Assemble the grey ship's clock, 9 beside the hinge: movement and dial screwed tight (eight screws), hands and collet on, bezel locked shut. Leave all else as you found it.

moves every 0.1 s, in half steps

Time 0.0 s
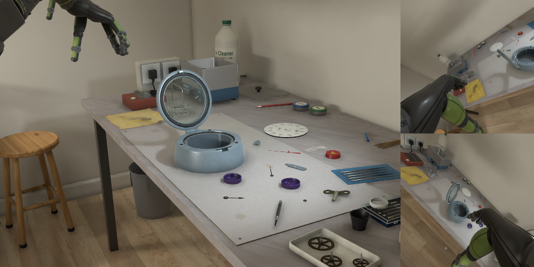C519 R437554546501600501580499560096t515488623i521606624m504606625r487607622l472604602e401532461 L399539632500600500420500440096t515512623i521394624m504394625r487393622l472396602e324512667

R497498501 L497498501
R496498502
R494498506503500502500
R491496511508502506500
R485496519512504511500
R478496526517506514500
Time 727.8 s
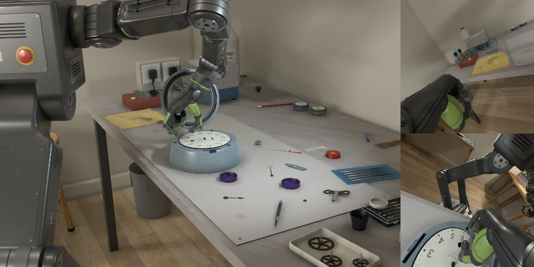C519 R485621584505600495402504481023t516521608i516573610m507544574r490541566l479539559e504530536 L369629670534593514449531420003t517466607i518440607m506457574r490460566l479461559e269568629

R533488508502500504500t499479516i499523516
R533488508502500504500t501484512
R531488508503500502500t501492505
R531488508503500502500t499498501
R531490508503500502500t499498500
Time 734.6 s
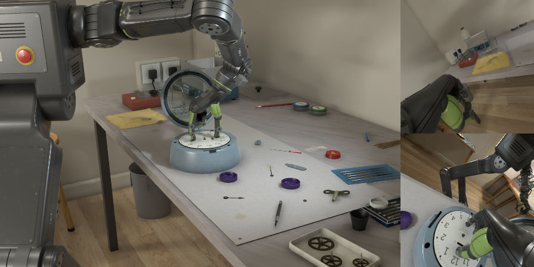C519 R499623587500600500402500479030t515516626i516578627m507544571r490541563l479539557e507532539 L369629670534593514449531420003t517466607i518440607m506457574r490460566l479461559e269568629

Rt500504499i500497499m500500497r500500497
Rt500496499i500503499m500500497l500500498
Rt500491500i500507500m500500497r500500497l500500498
Rt500486500i500512500m500500497l500500498
Rt500487500i500512500m500501498r500501498l500501499
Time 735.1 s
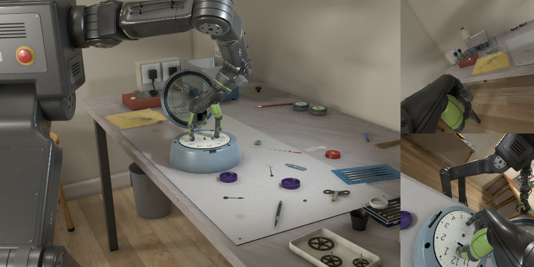C519 R499623587500600500402500479039t516511625i516585627m507544566r490541559l479540553e507532539 L369629670534593514449531420003t517466607i518440607m506457574r490460566l479461559e269568629

Rt500489500i500508499m500501500r500501500l500501500
R500502500t499492500i499507499m500500502r500501501l500500502
Ri499507499m500499503r500500503
Rt500496499m500499503l500499503
Ri500507499m500500503r500499503
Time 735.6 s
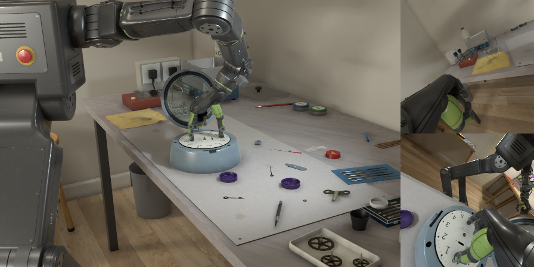C519 R499623587500600500402500479050t515501625i515588626m507543569r490541562l478540556e507532539 L369629670534593514449531420003t517466607i518440607m506457574r490460566l479461559e269568629

Rl501500502
Rm500500502
Rr500500501
Rm500500501l500500501
Rt500499500r500500501
R497498501m500500501
R496496499
R493496500499500502500
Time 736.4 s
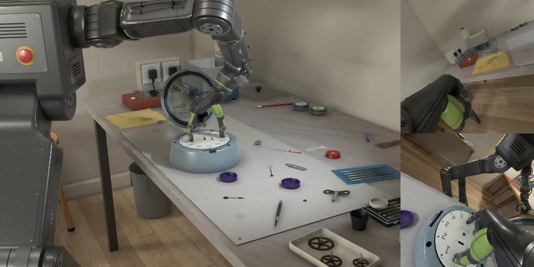C519 R499623587500600500402500479054t515499624i516592626m507544572r490540564l479540558e507532539 L369629670534593514449531420003t517466607i518440607m506457574r490460566l479461559e269568629

R488496499t500499500i499506499m500500502r500500502l500500501
R489498498
hold
Rl500499501
R497498501
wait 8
R500500500
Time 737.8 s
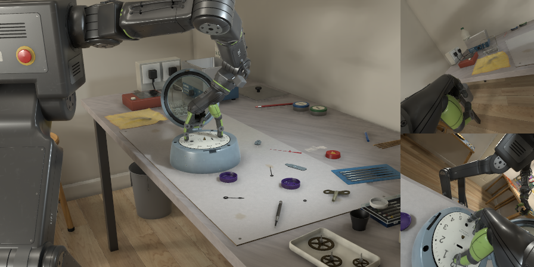C519 R498623587499600499402499479057t515498624i515596625m507544574r490540566l478539560e507532539 L369629670534593514449531420003t517466607i518440607m506457574r490460566l479461559e269568629

R500502500
R497500501
hold
hold
R499500502
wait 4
Rt499500501
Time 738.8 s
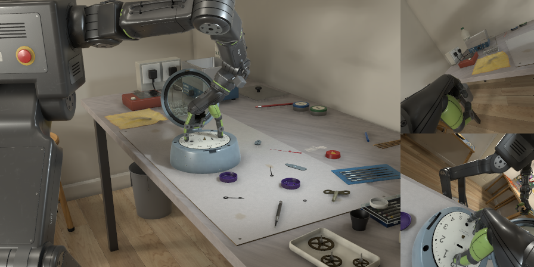C519 R498624587500600499402499479057t516498624i515596625m507544574r490540566l478539560e507532539 L369629670534593514449531420003t517466607i518440607m506457574r490460566l479461559e269568629

hold
hold
hold
R499500502500500500500
R499500502501500498500t498500499
hold
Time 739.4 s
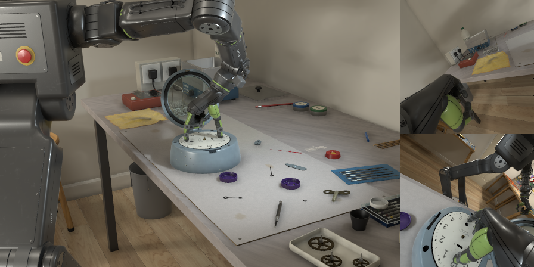C519 R498624587500600500402500479057t515498625i515596625m507544574r490540566l478539560e506532539 L369629670534593514449531420003t517466607i518440607m506457574r490460566l479461559e269568629

hold
hold
Rt500499500i500500501
hold
Rt501500500
